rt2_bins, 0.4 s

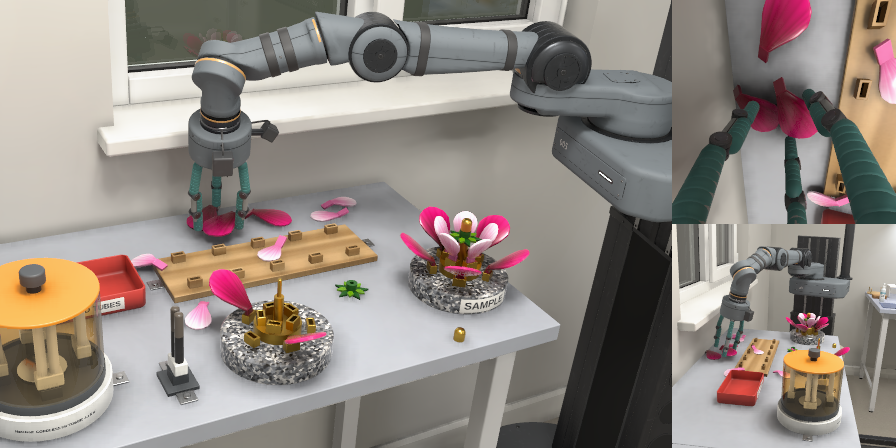R 721 -168 38, -3 -25 -97, -82 56 -12, 65. Base. Camera 950 1155 746, -28 -84 -47, -96 28 7

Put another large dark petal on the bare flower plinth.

0 128 128 135 128 128 128 149 128 128 128
